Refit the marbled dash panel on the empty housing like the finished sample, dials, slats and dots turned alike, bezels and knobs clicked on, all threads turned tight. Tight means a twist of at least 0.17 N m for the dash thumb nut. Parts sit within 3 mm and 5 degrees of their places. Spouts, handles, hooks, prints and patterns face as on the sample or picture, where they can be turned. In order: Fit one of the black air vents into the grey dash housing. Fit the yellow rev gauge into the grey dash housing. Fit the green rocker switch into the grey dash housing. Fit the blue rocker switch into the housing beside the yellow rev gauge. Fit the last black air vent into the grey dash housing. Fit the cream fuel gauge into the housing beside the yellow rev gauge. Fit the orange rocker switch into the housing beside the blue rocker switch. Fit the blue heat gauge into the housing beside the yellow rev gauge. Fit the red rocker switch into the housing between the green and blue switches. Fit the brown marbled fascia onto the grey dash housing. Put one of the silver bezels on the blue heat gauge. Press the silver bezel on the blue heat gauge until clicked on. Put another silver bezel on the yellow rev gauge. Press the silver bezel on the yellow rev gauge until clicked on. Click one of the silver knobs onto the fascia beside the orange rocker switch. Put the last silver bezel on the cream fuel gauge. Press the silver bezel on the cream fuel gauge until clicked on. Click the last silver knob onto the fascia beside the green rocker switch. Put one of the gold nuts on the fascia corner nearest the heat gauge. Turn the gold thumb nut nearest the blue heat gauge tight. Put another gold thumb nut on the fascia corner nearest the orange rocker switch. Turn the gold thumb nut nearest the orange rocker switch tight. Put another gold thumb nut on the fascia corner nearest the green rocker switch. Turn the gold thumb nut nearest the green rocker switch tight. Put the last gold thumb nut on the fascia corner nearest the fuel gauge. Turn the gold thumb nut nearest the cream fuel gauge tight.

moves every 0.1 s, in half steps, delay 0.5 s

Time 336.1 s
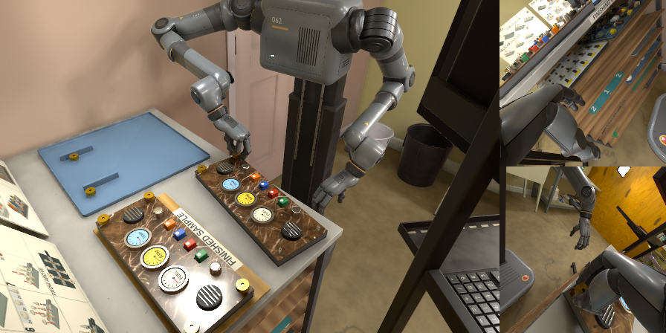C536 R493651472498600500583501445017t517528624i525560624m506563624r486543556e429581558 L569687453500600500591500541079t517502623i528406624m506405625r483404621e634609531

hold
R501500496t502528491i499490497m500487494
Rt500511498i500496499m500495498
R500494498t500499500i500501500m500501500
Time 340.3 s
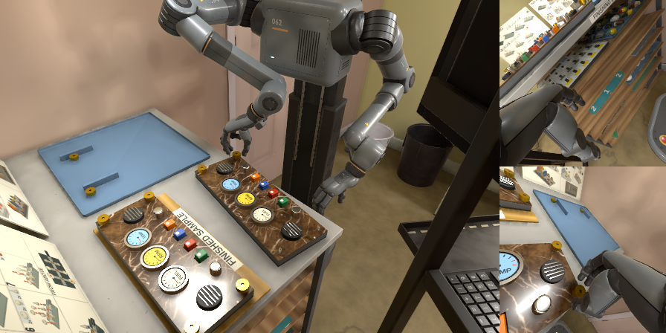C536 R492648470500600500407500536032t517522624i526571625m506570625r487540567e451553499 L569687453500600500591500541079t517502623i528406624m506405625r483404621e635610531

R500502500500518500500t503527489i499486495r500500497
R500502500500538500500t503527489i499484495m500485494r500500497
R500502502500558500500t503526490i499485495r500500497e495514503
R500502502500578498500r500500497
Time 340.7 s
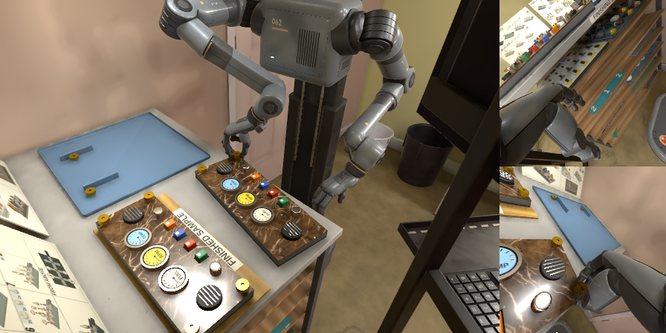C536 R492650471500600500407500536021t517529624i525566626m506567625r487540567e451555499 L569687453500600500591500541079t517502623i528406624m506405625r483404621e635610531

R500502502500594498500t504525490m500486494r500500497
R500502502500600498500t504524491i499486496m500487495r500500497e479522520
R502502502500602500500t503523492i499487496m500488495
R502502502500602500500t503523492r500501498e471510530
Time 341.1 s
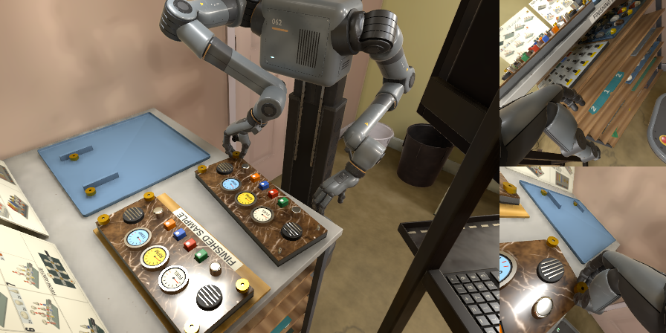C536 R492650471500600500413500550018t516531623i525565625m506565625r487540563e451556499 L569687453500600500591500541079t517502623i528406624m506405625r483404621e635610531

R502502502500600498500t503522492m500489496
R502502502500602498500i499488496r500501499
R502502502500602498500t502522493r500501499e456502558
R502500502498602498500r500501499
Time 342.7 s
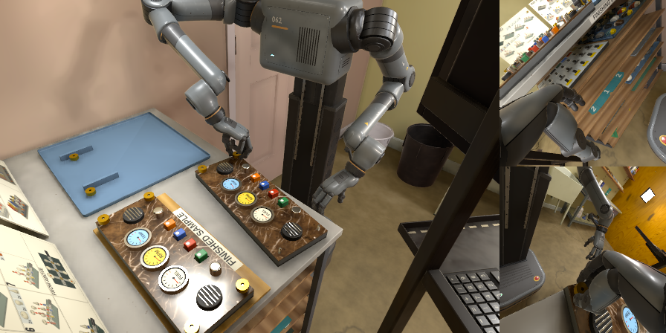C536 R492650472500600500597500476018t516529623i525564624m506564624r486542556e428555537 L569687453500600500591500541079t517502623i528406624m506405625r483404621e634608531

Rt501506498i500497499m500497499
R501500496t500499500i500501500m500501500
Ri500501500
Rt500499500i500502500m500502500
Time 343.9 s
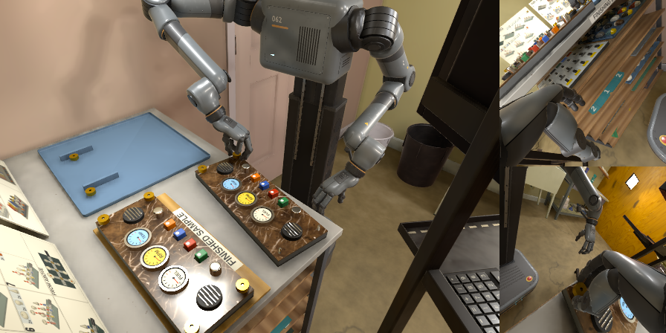C536 R492650471500600500593500464029t517524624i526569625m506569625r487542557e427553539 L569687453500600501591500541079t517502623i528406624m506405625r483404621e634608531

R500482498500490500500t500501500r500500501
R502482498500476500500r500500501
R500490498500444502500
R498496498500414500500
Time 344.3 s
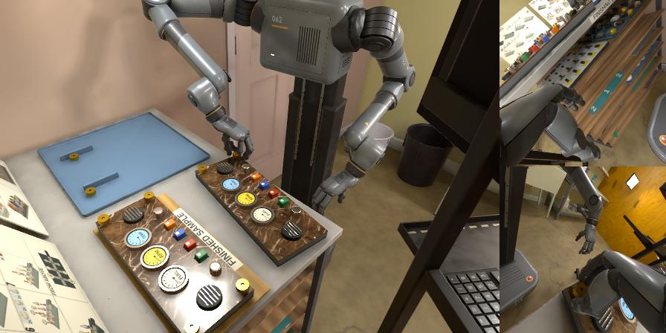C536 R492650472500600500593500464035t517521624i526572625m506572625r487540565e427553539 L569687453500600500591500541079t517502623i528406624m506405625r483404621e634608531

R500498498502396498500e523534425
R500500498502392500500
R502498498500390502500e537516416
R502498500500390500500
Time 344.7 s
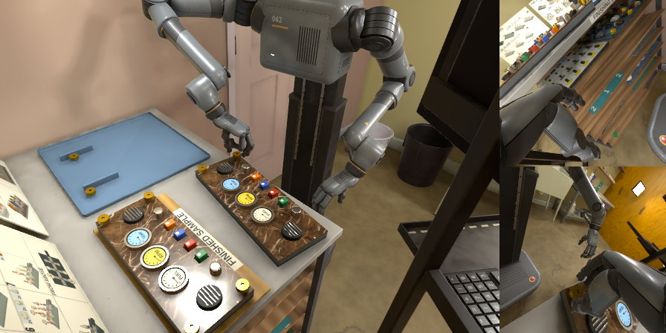C536 R492647472500600500597500477034t517522624i526572625m506572625r487540566e428552539 L569687453500600500591500541079t517502623i528406624m506405625r483404621e634608531

R500500500502390502500e546506424
R498502500500390502500
R498502498500390502500e546496441
R500500498500390502500
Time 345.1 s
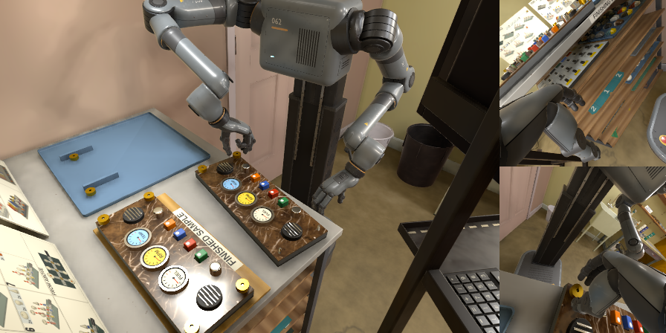C536 R492647471500600500587500550034t517522624i526572625m506572625r487540567e431559526 L569687452500600501591500541079t517502623i528406624m506405625r483404621e634609531

R500500498499390504500e538484457
R500500500499390504500
R500500500500390502500
R500500500498394502500e515474487
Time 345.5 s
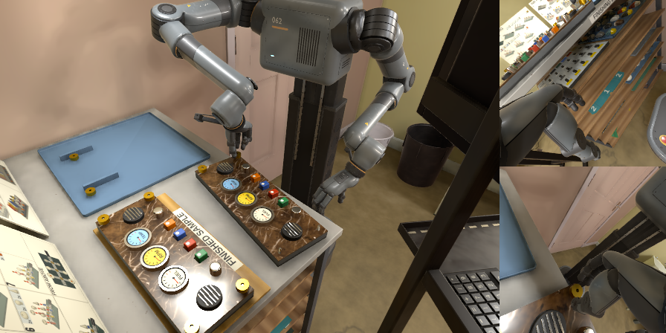C536 R492647471501600500523500597034t517522624i526572625m506572625r487540567e440561510 L569687453500600501591500541079t517502623i528406624m506405625r483404621e634609531

R500500500498414502500
R502500500500438500500
R502500500500464500500
R500500500500484500500
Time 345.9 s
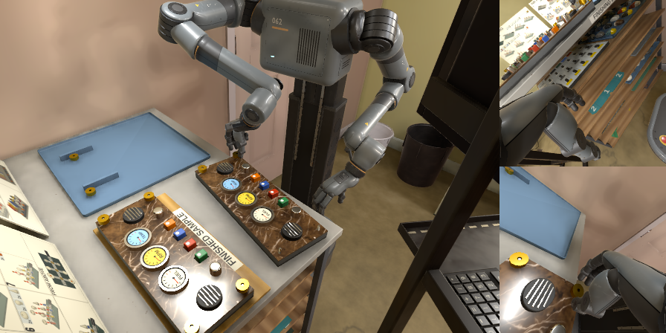C536 R492646471500600500445500583034t517522624i526572625m506572625r487540567e448558501 L569687453500600501591500541079t517502623i528406624m506405625r483404621e634609531

hold
hold
hold
R500514500t500505500i500495500m500495500
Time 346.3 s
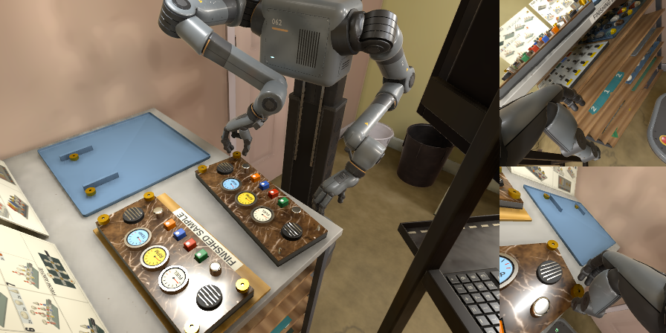C536 R492647471500600501408500540034t517522624i526572625m506572625r487540567e450554500 L569687453500600500591500541079t517502623i528406624m506405625r483404621e635610531

R500526502t500510500i499490500m500489500
R500520502t500505499i500498499m500498499
R500508500t501514496i500495498m500495497r500501498
Rt503523492i499491497m500490496r500500497
Rt503528489i499486496m500486495
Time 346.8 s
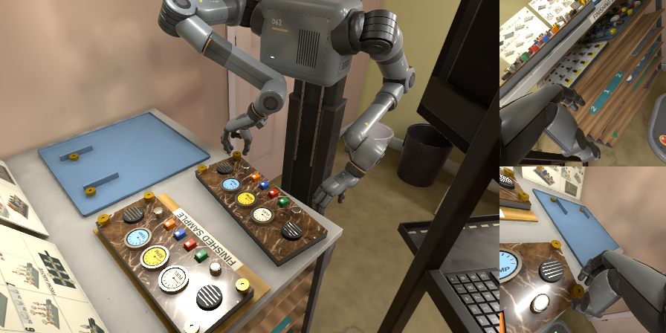C536 R492647471500600500407500536034t517522624i526572625m506572625r487540567e450553500 L569687453500600501591500541079t517502623i528406624m506405625r483404621e635610531

R500500500500508500500r500500497
R500500500500518500500t503527489i499486496m500486494r500500497
R498500500500538500500r500500497
R498500502500558500500r500500497
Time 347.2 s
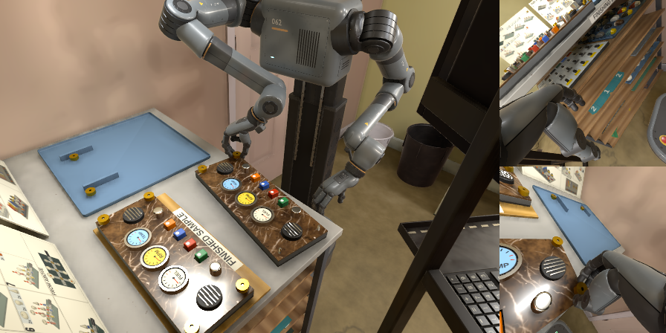C536 R492650471500600500407500536021t517529623i525566624m506567624r487540566e451556499 L569687453500600500591500541079t517502623i528406624m506405625r483404621e635610531

R498500502500580500500
R500502502500594500500r500501497e490520510
R500502502500600498500
R500500502500600498500
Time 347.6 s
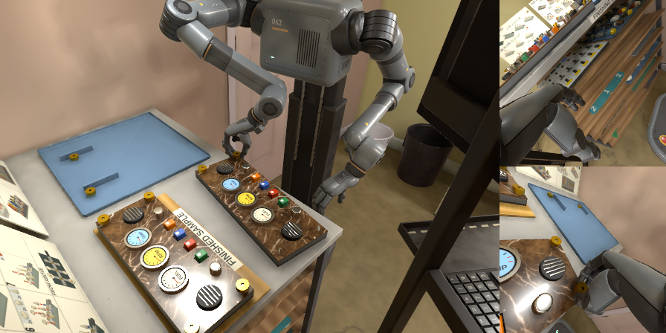C536 R492650471500600500409500542018t516531622i525565624m506566624r487540562e451556499 L569687453500600501591500541079t517502623i528406624m506405625r483404621e635610531

R502500502500600500500t505527489r500501499e468512534
R502500502500600500500
R502500502500600498500
R502500502500602498500e456502560
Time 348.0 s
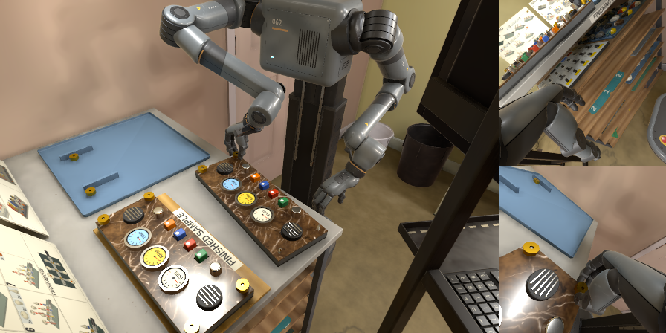C536 R492650471500600500445500584018t516531623i525565624m506566623r487541559e449561500 L569687452500600501591500541079t517502623i528406624m506405625r483404621e634609531

R502500500500602500500
R504500501500600500500e461492567
R504500499498600500500 L502500500
R504500499498600500500e467482575
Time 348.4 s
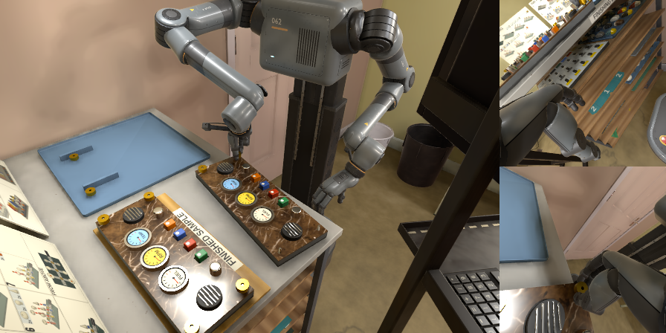C536 R492650471500600500517500598018t517531623i525565624m506566623r487542557e443564507 L569687452500600501591500541079t517502623i528406624m506405625r483404621e634609531

R502500498498600500500
R503502497500598500500e480468561
R503500497500580498500
R503500495498556498500
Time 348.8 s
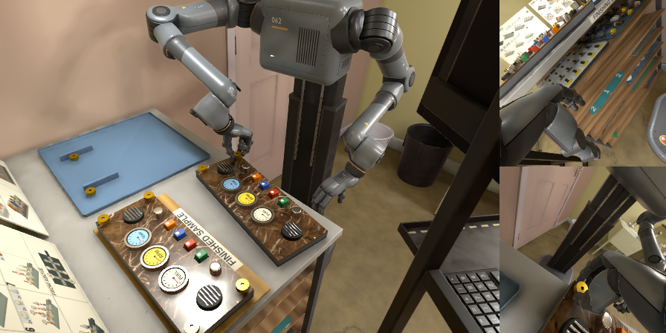C536 R492650472500600500580500559018t517531623i525565624m506565623r487542557e434563521 L569687453500600501591500541079t517502623i528406624m506405625r483404621e634609531

R503500495498528500500
Rt502528489m500488496r500501499
hold
hold
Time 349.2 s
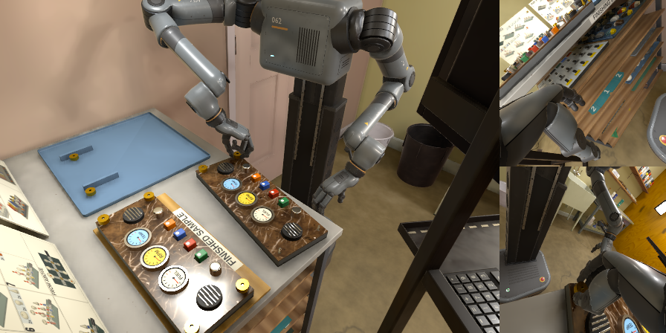C536 R492651472499600501599501489018t518531623i525565624m506565623r487542557e428558536 L569687453500600500591500541079t517502623i528406624m506405625r483404621e634609531

Rt501515496i499493498m500494498
R501500496500500500500t501500500i500500501m500500499r500499501
Rt500499500i500501500m500501500
Rt500499500i500502500m500502500
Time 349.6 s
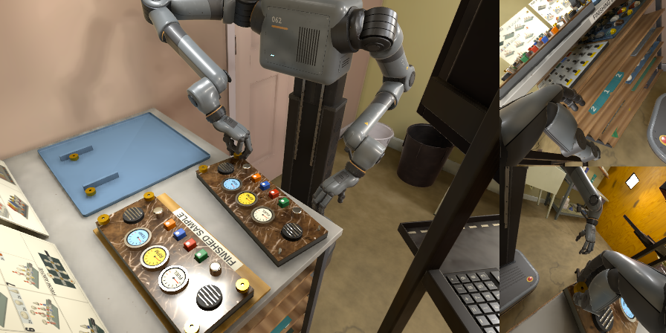C536 R493650472500600500593500464018t518531623i525565624m506565623r487542557e427555540 L569687453500600500591500541079t517502623i528406624m506405625r483404621e634608531

Rt500499500i500502500m500502500
Rt500499500i500503500m500503500
Rt499494500i501506500m500504500r500499503
Rt499493500r500499505
Rt499495500i500502500r500498506
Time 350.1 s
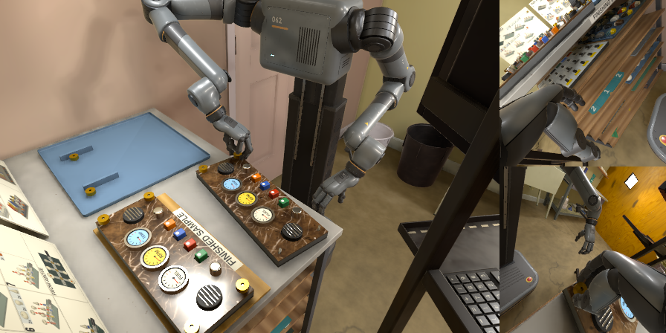C536 R493650472501600500593500463022t518528623i525566624m506566624r487542557e427555541 L569687453500600500591500541079t517502623i528406624m506405625r483404621e634608531

Rt500498500m500501500r500499506
R500498502
R500492502t500501500r500500503
R502486500500494500500
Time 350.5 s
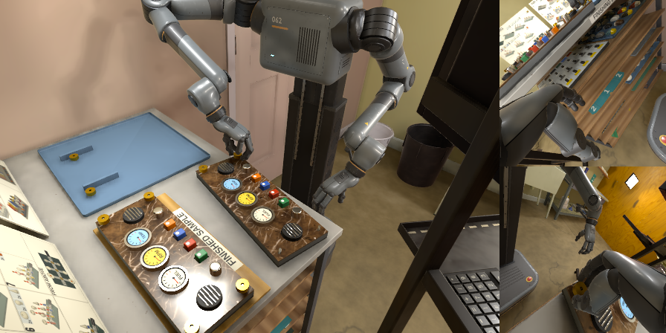C536 R493650471500600500593500464030t517524623i526571624m506570624r487541559e427555540 L569687453500600501591500541079t517502623i528406624m506405625r483404621e634608531

R504480499500486500500i500501500e501486494
R503484497500460502500
R500492498500424502500
R500498500500400500500
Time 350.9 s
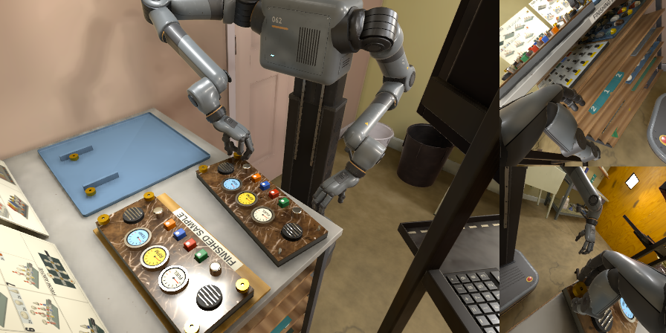C536 R493650472500600500593500464034t517521623i526571624m506571624r487540565e427555540 L569687453500600501591500541079t517502623i528406624m506405625r483404621e634608531

R500500500502392498500e528534420
R500500498502390500500
R500500498500390500500e541512415
R500500500500390502500 L500500500
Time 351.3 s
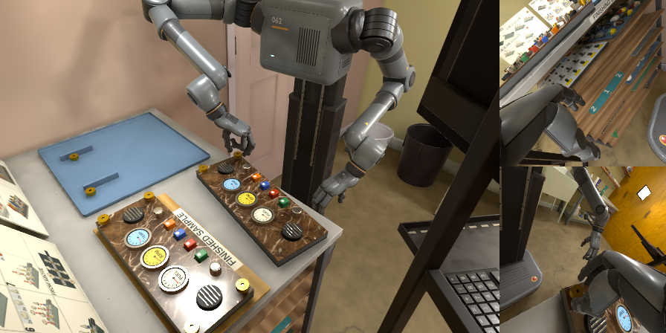C536 R493647472499600500599501485034t517522623i526572624m506571624r487540566e428554538 L569687453500600500591500541079t517502623i528406624m506405625r483404621e634609531

R500500500502390502500
R500500500502390502500e547496435
R498502498500390502500
R500500498500390502500
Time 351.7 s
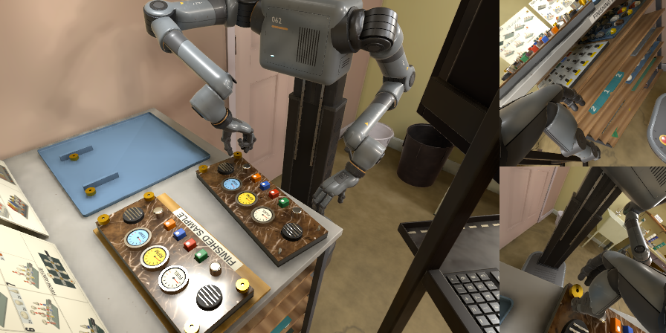C536 R493647471501600499580500560034t517522623i526572624m506571624r487540566e432561523 L569687453500600500591500541079t517502623i528406624m506405625r483404621e634608531

R500500500500390502500e534486465
R500500500498390502500
R500500500498392502500
R502502500498404502500e513474489
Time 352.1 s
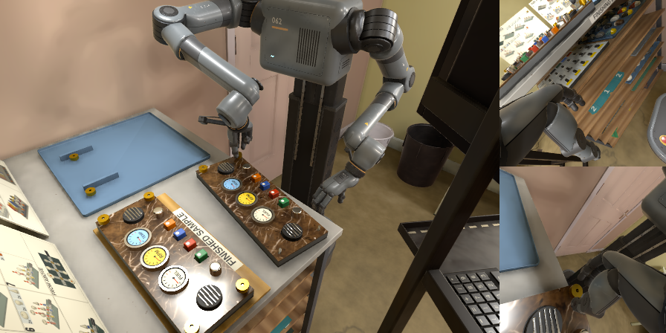C536 R493647471501600500511500599034t517522623i526572624m506571624r487540566e442562508 L569687452500600501591500541079t517502623i528406624m506405625r483404621e634609531

R502500500498426502500
R502500500500454502500
R500500500500478500500
hold
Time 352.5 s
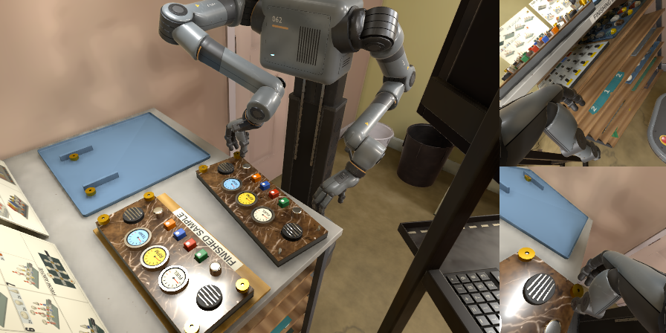C536 R493646471501600501435500576034t517522623i526572624m506571624r487540566e449559501 L569687452500600500591500541079t517502623i528406624m506405625r483404621e634608531

hold
hold
hold
R500514500t500505500i500495500m500496500
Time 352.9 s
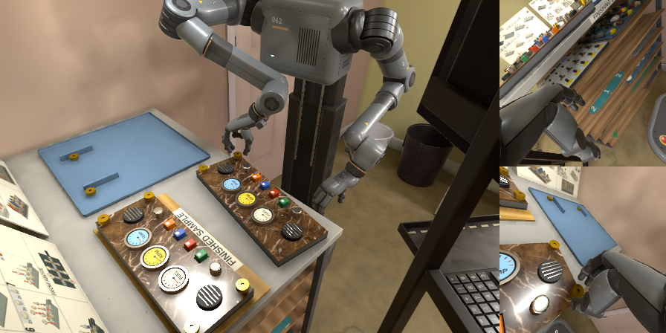C536 R493647471500600500407500537034t517522623i526572624m506571624r487540566e451555499 L569687453500600501591500541079t517502623i528406624m506405625r483404621e634609531

R500526500t500510500i499490500m500490500
R500522500t500504499i500499500m500499500
Rt501513497i500496499m500496499r500501498
Rt502521493i499491497m500491496r500500497
Rt503527490i499487496m500486495
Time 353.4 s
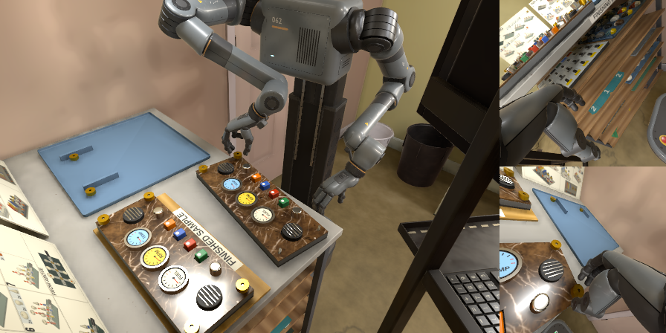C536 R493647471500600500407500536034t517522623i526572624m506571624r487540566e450554499 L569687453500600501591500541079t517502623i528406624m506405625r483404621e634609531

R498500500500508500500t502522492i499489497m500488495r500500497
R498500502500518500500t502517494i499491497m500489496r500500497
R498500502500538500500r500500497
R498500500500558500500t502518494i499491498r500500497
